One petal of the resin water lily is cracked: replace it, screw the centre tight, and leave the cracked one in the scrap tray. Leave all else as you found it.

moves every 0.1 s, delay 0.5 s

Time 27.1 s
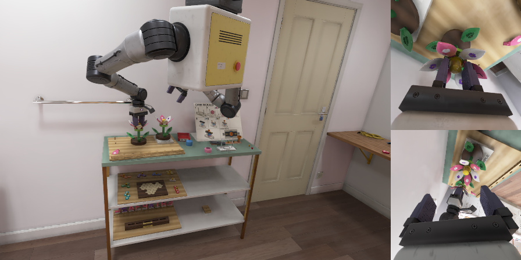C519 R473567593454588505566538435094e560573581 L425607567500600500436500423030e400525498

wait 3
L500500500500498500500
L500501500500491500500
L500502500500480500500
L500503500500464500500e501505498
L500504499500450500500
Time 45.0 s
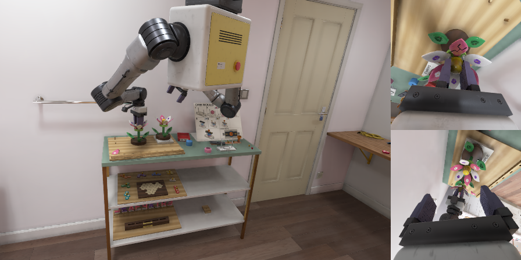C519 R472567593454588505566538435094e560573581 L425606567500600500418500558022e412553487

L501501499500500500510
L500500499500502500508
L500500499500509500500
L500500500500520500500
L500499501500536500500
L500500500500550500500e489485506
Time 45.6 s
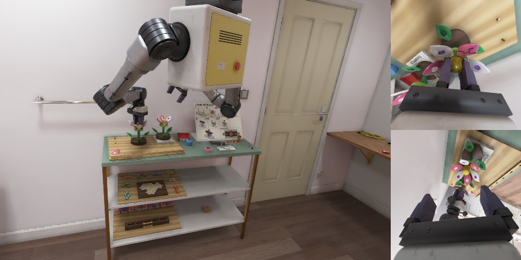C519 R472567593454588505566538435094e560573581 L425606567500600500409500540022e413555486

L500500500500556500500
L500500500500558500500
L501500500499558499500
L500500500499558500500e490484507
L500500500500558500500
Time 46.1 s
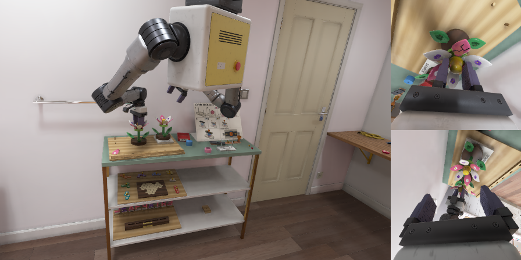C519 R473567593454588505566538435094e560573581 L425606567500600500438500578030e410551487

L499500500500558499500
L500500500500558499500
L500500500500558500500e494485506
L500500500500558500500
L500499500500558500500
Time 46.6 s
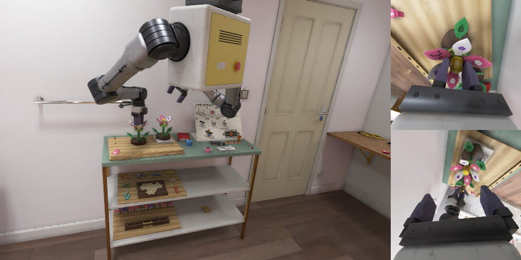C519 R472567593454588505566538435094e560573581 L425606567499600500536500593030e405543490

L500500500500558500500
L500500500500558500500e497487506
L500500501500558500500
L500500500500558500500
L500500499500558500500
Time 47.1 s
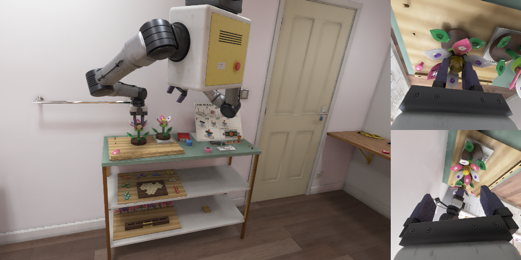C519 R472567593454588505566538435094e560573581 L425606567500600500599500517030e402537492

L500500500500558500500e498488506
L500499501500558500500
L500499501500558500500
L500500500500559500500
L500501500500557500500e499490505
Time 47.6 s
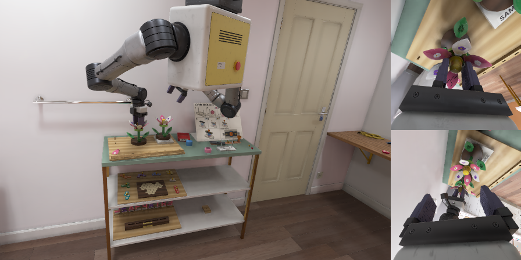C519 R473567593454588505566538435094e560573581 L425606567500600500564500423030e400531494

L501500500500548500500
L500499500500538500500
L500500499500522500500
hold
hold
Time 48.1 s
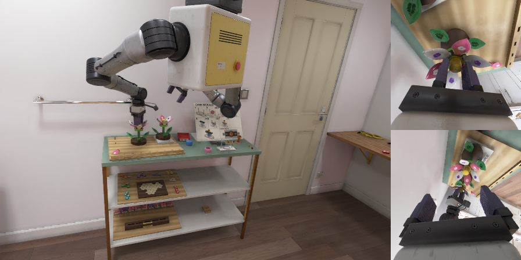C519 R473567593454588505566538435094e560573581 L425606567500600500467500406030e399526497

hold
L500500500499500500470
L500500501
hold
hold
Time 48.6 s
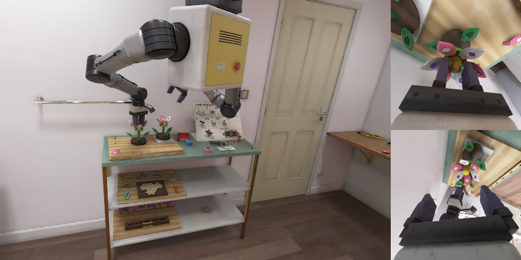C519 R473567593454588505566538435094e560573581 L425606567500600500436500423030e399525498

hold
hold
hold
hold
L500501500501495500500
L500501500501486500500
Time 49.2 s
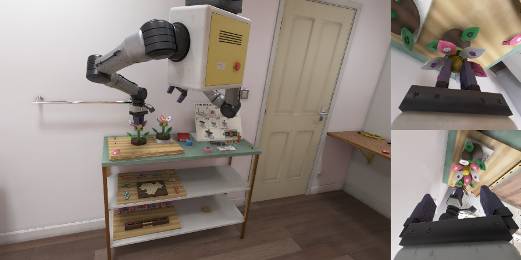C519 R473567593454588505566538435094e560573581 L425606567500600499436499424022e399525498

L500502499500472500500
L501503499500456499500e501507497
L501504499500445500500
L501505499500442500500
L501506499500442500500
L501506499500441500500e502512495
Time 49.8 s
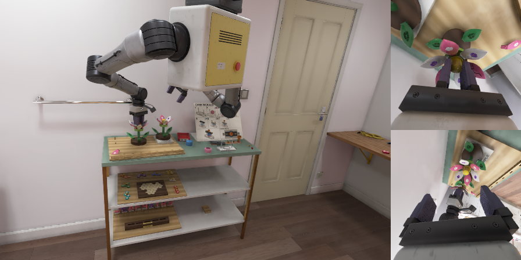C519 R472567593454588505566538435094e560573581 L425606567500600500452499412022e400526498

L501506499500441500500e502511495
L501506499500441500500e503512495
L501506499500442500500e504514495
L501506499500442500500e504514494
L501506499500441500500e504515494
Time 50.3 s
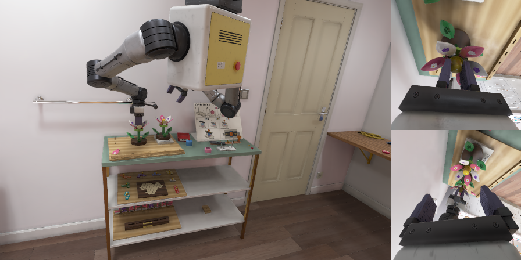C519 R472567593454588505566538435094e560573581 L425606567500600499549500413022e400530495

L501506499500441500500e505515494
L501506499500441500500e505515493
L501506499500441500500
L501506499500441500500
L501506499500442500500
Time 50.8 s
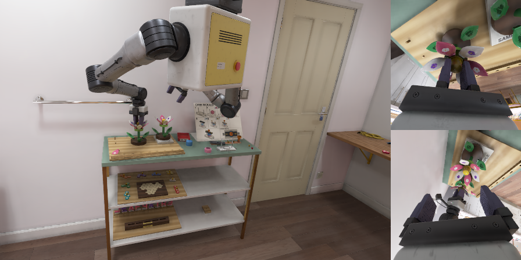C519 R472567593454588505566538435094e560573581 L425606567500600500600500498022e402535493

L501506499500442500500e508515494
L501506499499441500500e508514495
L501506499499441500500e509515495
L501506499500442500500e511517494
L501506499500441500500e512517494
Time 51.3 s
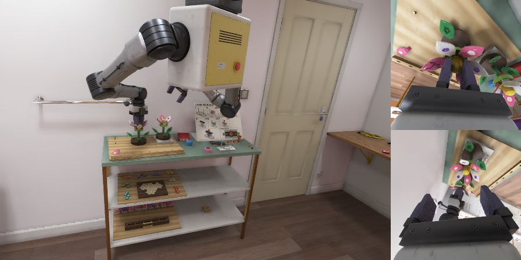C519 R472567593454588505566538435094e560573581 L425606567500600500553500585022e404543490

L501505499499441500500e512516494
L501504499499446500500e512515495
L500503499500455500500e511513496
L500501499500470500500
L500499499500486500500
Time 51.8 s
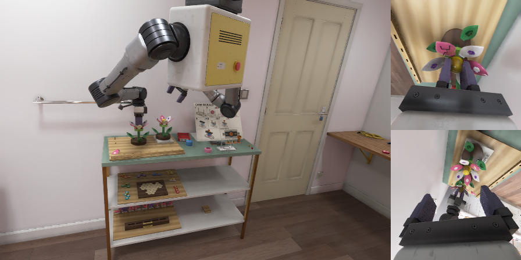C519 R472567593453588505566538435094e560573581 L425606567500600500453500588022e409549488

L500497500
L500496500
L500495501
L500496501500500500500
hold
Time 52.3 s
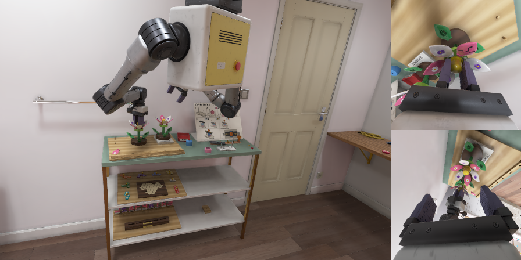C519 R473567593454588505566538435094e560573581 L425606567500600500409500541022e413554486

hold
L500500500
L500502500
L500502500
hold
hold
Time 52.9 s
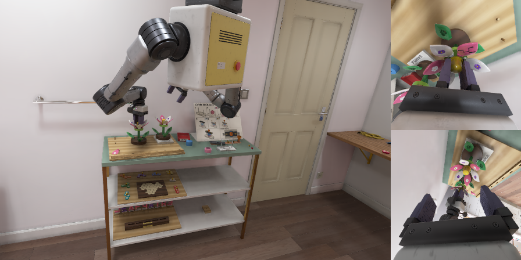C519 R473567593454588505566538435094e560573581 L425605567500600500409500541022e413554486

hold
L499500499500500500510
L499500498500501500508
L498500498500509500500
L499500499500520500500
L499500500500536500500e490489504
L500500500499550500500
L499500500499557500500
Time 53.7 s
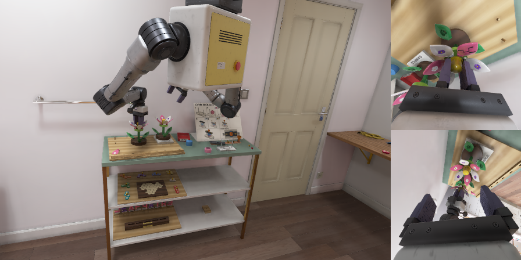C519 R473567593454588505566538435094e560573581 L425606567500600500409500541022e413555486

L500500500500558499500e489485505
L500500500500558499500
L500499500500558500500
L500500500500558500500e492485506
L500500499500558500500
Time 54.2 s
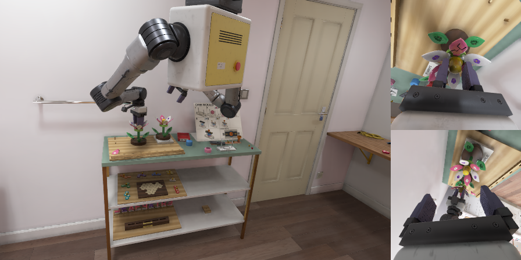C519 R472567593454588505566538435094e560573581 L425606566499600500446500584030e408549487

L499500500500558500500
L501500500500558499500
L501500500500558500500e495485507
L500500500500558500500
L500500500500558500500
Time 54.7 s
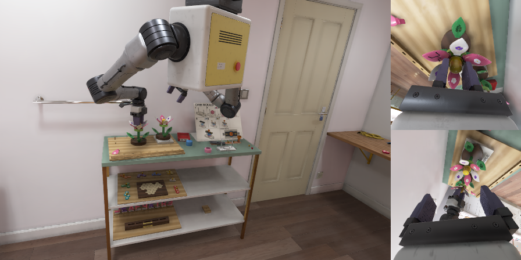C519 R473567593454588505566538435094e560573581 L425606566500600500545500589030e403542489

L500500500500558500500
L500499500500558500500e497487506
L500500500500553500500
L500500500500533500500
L500500500500513500500
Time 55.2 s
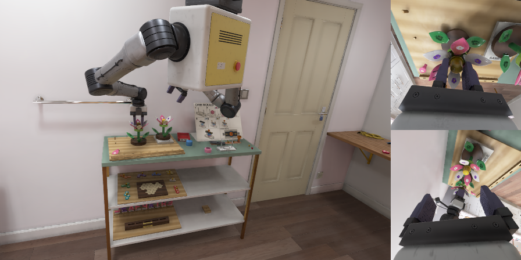C519 R472567593454588505566538435094e560573581 L425606566500600500600500506030e401535492

hold
hold
L501500500500500500470
hold
hold
